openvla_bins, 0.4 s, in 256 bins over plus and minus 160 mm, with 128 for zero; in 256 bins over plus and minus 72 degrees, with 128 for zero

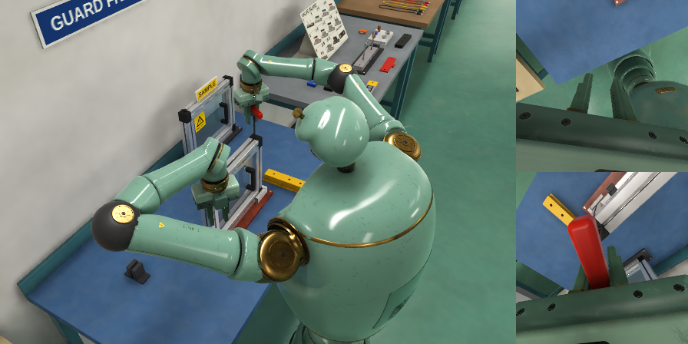R -22 -184 1491, 0 75 66, -87 32 -37, 17. L -104 122 1128, 1 76 66, 93 -25 28, 28. Base. Camera 1201, -1 -75 -66

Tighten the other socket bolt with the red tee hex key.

131 127 129 128 148 145 0 128 128 128 128 128 128 64 128 128 128
